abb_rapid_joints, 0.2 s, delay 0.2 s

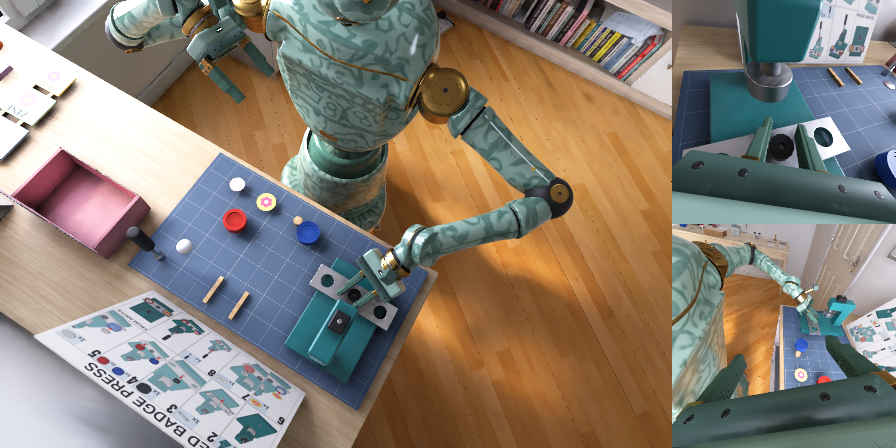R joints 82 51 -20 141 -89 85 -39, 336 -95 1140, 11 87 -48, 93 8 36, 110. L joints 78 79 -77 124 -141 36 29, 564 278 895, 74 -39 -55, -46 -89 1, 32. Torso joints 209. Base. Camera 760 278 1815, -34 -11 -93, -49 87 8
T_ROB_R: MoveAbsJ [82.0,51.3,-20.0,140.8,-89.4,85.2,-39.2], vmax, fine, tool0;
T_ROB_R: g_MoveTo 110.0;
T_ROB_L: MoveAbsJ [78.0,78.8,-76.8,124.5,-140.9,35.8,28.7], vmax, fine, tool0;
T_ROB_L: g_MoveTo 32.0;
Set_torso [209.4];
Set_base [0.0,0.0,0.0];

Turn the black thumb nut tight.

T_ROB_R: MoveAbsJ [82.0,51.3,-20.1,140.7,-89.4,85.2,-39.3], vmax, fine, tool0;
T_ROB_L: MoveAbsJ [76.1,85.7,-77.2,128.7,-139.5,31.3,29.3], vmax, fine, tool0;
Set_base [0.0,-0.4,-0.1];
